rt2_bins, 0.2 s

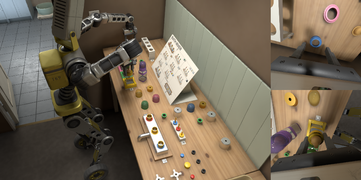R 386 -18 118, 0 0 -100, -96 -29 0, 49. L 582 417 69, 0 0 -100, -100 8 0, 66. Base. Camera -34 -1116 1076, 28 66 -69, 91 -41 -3

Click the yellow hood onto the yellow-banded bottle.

0 128 128 128 128 128 128 107 128 128 128 128 128 128 101 128 128 128
